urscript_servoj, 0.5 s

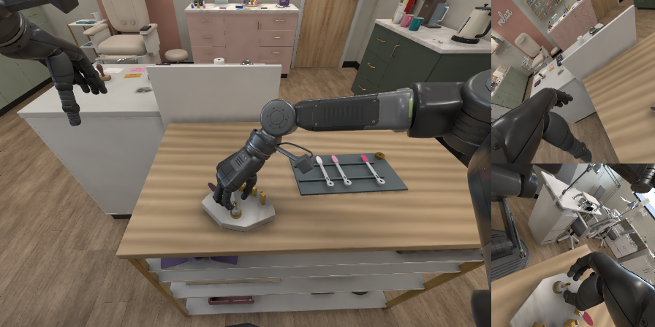R joints 107 33 -111 102 132 -50 -66, 401 -30 96, 7 4 -100, -41 91 1, 26, tips 15 26 124, 24 67 126, 6 67 125, -10 41 65, -22 39 59. L joints 108 51 -70 102 -103 96 -132, 500 239 320, 0 0 -100, -100 0 0, 96, tips 15 12 123, 21 -106 124, 4 -106 125, -13 -107 122, -28 -104 102. Torso joints 284. Camera 99 -10 518, 71 -10 -70, -13 -99 1
servoj([1.8715, 0.5731, -1.9409, 1.7738, 2.3109, -0.8775, -1.1576]) # right
rq_move(186) # right
set_thumb([0.015, 0.026, 0.124]) # right
set_index([0.024, 0.067, 0.126]) # right
set_middle([0.006, 0.067, 0.125]) # right
set_ring([-0.010, 0.041, 0.065]) # right
set_little([-0.022, 0.039, 0.059]) # right
servoj([1.8786, 0.8860, -1.2188, 1.7822, -1.7960, 1.6670, -2.2996]) # left
rq_move(0) # left
set_thumb([0.015, 0.012, 0.123]) # left
set_index([0.021, -0.106, 0.124]) # left
set_middle([0.004, -0.106, 0.125]) # left
set_ring([-0.013, -0.107, 0.122]) # left
set_little([-0.028, -0.104, 0.102]) # left
set_torso([0.284])

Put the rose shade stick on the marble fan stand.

servoj([1.9123, 0.8432, -1.9464, 1.7838, 2.3311, -1.0366, -1.2841]) # right
set_middle([0.006, 0.068, 0.125]) # right
set_ring([-0.010, 0.040, 0.066]) # right
set_little([-0.021, 0.039, 0.059]) # right
